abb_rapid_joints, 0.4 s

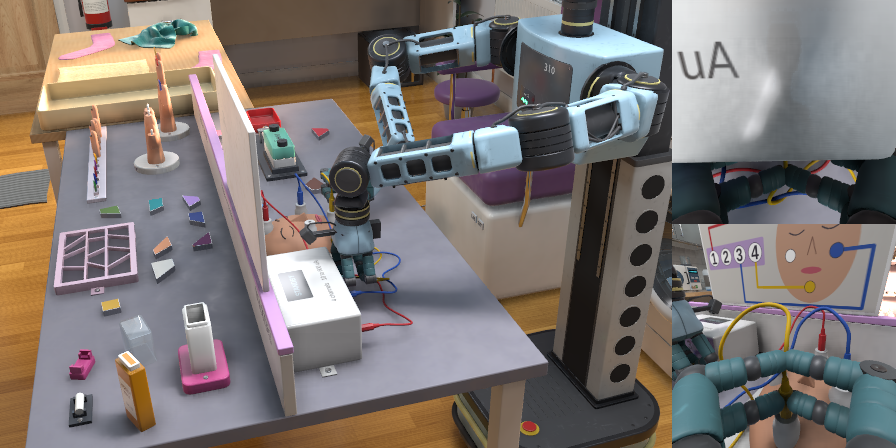R joints 84 26 -116 104 -29 -60 -149, 587 27 904, 90 44 -1, 44 -90 -1, 0, tips 19 -4 108, 19 6 109, -19 10 107, -19 -7 107. L joints 96 29 -111 60 -76 76 -65, 601 226 822, 2 0 -100, -6 -100 0, 1, tips 19 9 106, 19 -8 106, -19 -5 108, -19 6 109. Torso joints 598. Base. Camera 936 1321 1561, -24 -85 -47, -96 29 -4
T_ROB_R: MoveAbsJ [84.3,25.8,-116.5,103.7,-28.9,-59.9,-148.9], vmax, fine, tool0;
T_ROB_R: g_MoveTo 0.0;
T_ROB_R: Set_thumb [18.6,-3.8,108.0];
T_ROB_R: Set_index [18.6,6.4,108.8];
T_ROB_R: Set_middle [-18.6,9.9,106.6];
T_ROB_R: Set_ring [-18.6,-7.5,106.6];
T_ROB_L: MoveAbsJ [96.1,28.8,-111.0,60.0,-76.4,76.2,-64.8], vmax, fine, tool0;
T_ROB_L: g_MoveTo 1.3;
T_ROB_L: Set_thumb [18.5,9.2,106.0];
T_ROB_L: Set_index [18.6,-8.3,106.0];
T_ROB_L: Set_middle [-18.6,-4.8,108.1];
T_ROB_L: Set_ring [-18.6,6.0,109.0];
Set_torso [598.3];
Set_base [0.0,0.0,0.0];

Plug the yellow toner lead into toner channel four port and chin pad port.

T_ROB_R: MoveAbsJ [83.4,25.3,-116.7,102.3,-29.7,-59.4,-148.1], vmax, fine, tool0;
T_ROB_R: Set_thumb [18.6,11.2,93.0];
T_ROB_R: Set_index [18.6,-16.5,83.5];
T_ROB_R: Set_middle [-18.6,-9.7,86.4];
T_ROB_R: Set_ring [-18.6,11.5,86.5];
T_ROB_L: MoveAbsJ [95.0,26.3,-110.6,55.1,-75.8,76.8,-67.0], vmax, fine, tool0;
T_ROB_L: g_MoveTo 0.0;
T_ROB_L: Set_thumb [18.5,-3.6,94.8];
T_ROB_L: Set_index [18.6,9.8,88.6];
T_ROB_L: Set_middle [-18.6,16.4,84.6];
T_ROB_L: Set_ring [-18.6,-16.2,84.1];
Set_base [0.1,0.0,0.0];
